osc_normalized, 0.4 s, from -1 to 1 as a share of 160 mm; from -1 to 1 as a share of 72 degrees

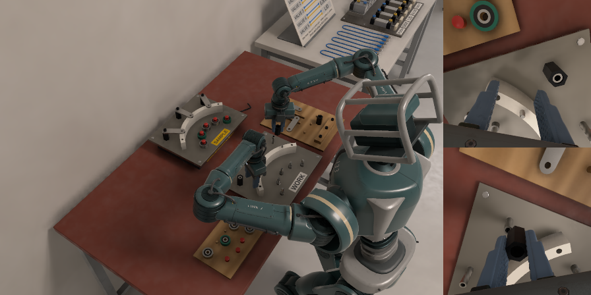R 491 -123 86, 0 0 -100, -68 -73 0, 22. L 394 129 71, 1 0 -100, 95 -31 1, 44. Base. Camera -215 813 1239, 51 -45 -74, -69 -72 -3

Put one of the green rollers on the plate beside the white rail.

[0.079, 0.578, 0.039, 0.001, 0.003, -0.043, 1.00, -0.175, 0.459, -0.118, 0.002, 0.004, -0.236, 0.11, 0.000, 0.000, 0.000]
